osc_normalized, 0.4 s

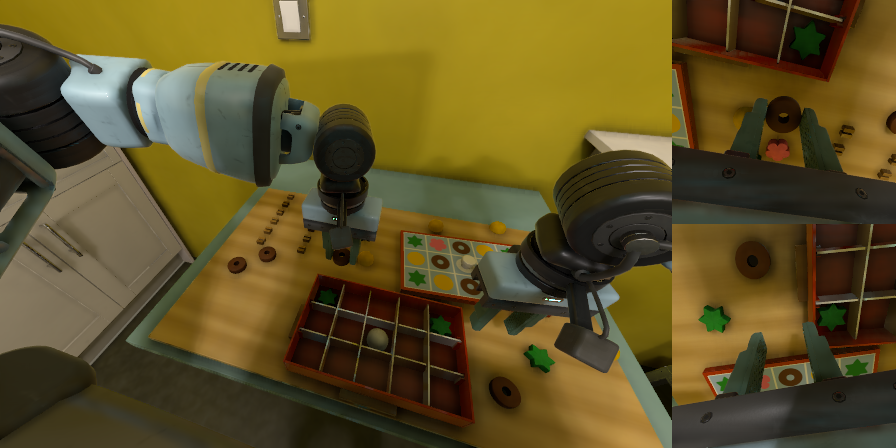R 420 -153 80, 0 0 -100, -14 99 0, 37. L 484 85 75, 1 0 -100, 0 100 0, 33. Base. Head 15 44. Camera 220 22 409, 70 19 -69, 27 -96 0

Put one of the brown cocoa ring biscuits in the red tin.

[-0.018, -0.422, -0.054, -0.004, -0.006, 0.274, 0.33, -0.298, -0.420, 0.008, 0.008, 0.015, 0.001, 0.41, 0.000, 0.000, 0.000, 0.000, 0.000]
